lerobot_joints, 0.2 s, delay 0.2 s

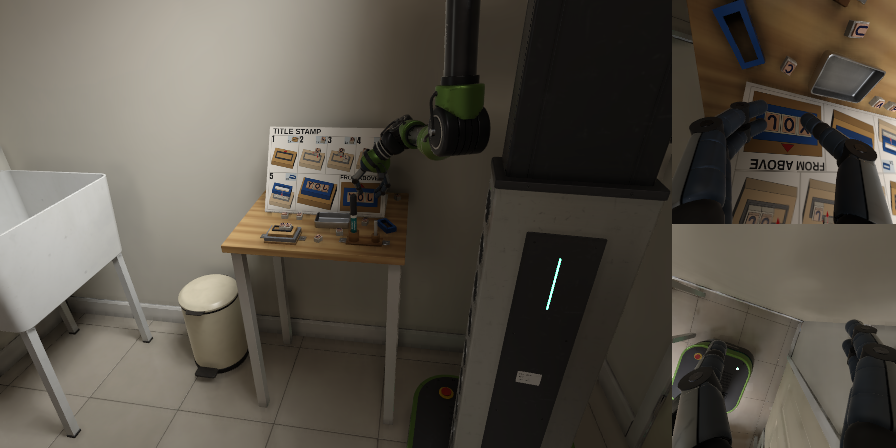R joints 8 7 86 33 -99 49, 547 -222 164, 34 0 -94, 47 -87 17, 126, tips 0 -75 146, 12 74 147, -12 74 147. L joints 24 -17 98 -50 -68 -75, 341 438 110, 22 21 -95, -33 93 13, 36, tips 0 27 146, 12 -26 147, -12 -26 147. Torso joints 816. Base. Camera -856 204 652, 84 25 -48, 26 -96 -3
{"right_j1.pos": 8.4, "right_j2.pos": 6.9, "right_j3.pos": 85.6, "right_j4.pos": 33.4, "right_j5.pos": -98.8, "right_j6.pos": 48.9, "right_grip.pos": 100, "right_thumb_x.pos": 0.0, "right_thumb_y.pos": -74.9, "right_thumb_z.pos": 145.6, "right_index_x.pos": 11.5, "right_index_y.pos": 73.7, "right_index_z.pos": 146.7, "right_middle_x.pos": -11.5, "right_middle_y.pos": 73.7, "right_middle_z.pos": 146.7, "left_j1.pos": 24.1, "left_j2.pos": -17.1, "left_j3.pos": 97.5, "left_j4.pos": -50.1, "left_j5.pos": -68.1, "left_j6.pos": -75.2, "left_grip.pos": 29, "left_thumb_x.pos": 0.0, "left_thumb_y.pos": 27.3, "left_thumb_z.pos": 145.5, "left_index_x.pos": 11.5, "left_index_y.pos": -26.2, "left_index_z.pos": 146.6, "left_middle_x.pos": -11.5, "left_middle_y.pos": -26.1, "left_middle_z.pos": 146.8, "t1.pos": 815.8, "forward.pos": 0.0, "left.pos": 0.0, "turn_left.pos": 0.0}

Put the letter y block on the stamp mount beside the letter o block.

{"right_j1.pos": 8.4, "right_j2.pos": 6.9, "right_j3.pos": 85.5, "right_j4.pos": 33.5, "right_j5.pos": -98.8, "right_j6.pos": 48.9, "right_grip.pos": 100, "right_thumb_x.pos": 0.0, "right_thumb_y.pos": -74.8, "right_thumb_z.pos": 145.6, "right_index_x.pos": 11.5, "right_index_y.pos": 73.6, "right_index_z.pos": 146.8, "right_middle_x.pos": -11.5, "right_middle_y.pos": 73.6, "right_middle_z.pos": 146.8, "left_j1.pos": 9.4, "left_j2.pos": -20.1, "left_j3.pos": 97.2, "left_j4.pos": -52.8, "left_j5.pos": -51.8, "left_j6.pos": -85.9, "left_grip.pos": 29, "left_thumb_x.pos": 0.0, "left_thumb_y.pos": 27.4, "left_thumb_z.pos": 145.5, "left_index_x.pos": 11.5, "left_index_y.pos": -25.8, "left_index_z.pos": 146.5, "left_middle_x.pos": -11.5, "left_middle_y.pos": -26.5, "left_middle_z.pos": 146.7, "t1.pos": 815.8, "forward.pos": 0.0, "left.pos": 0.0, "turn_left.pos": 0.0}
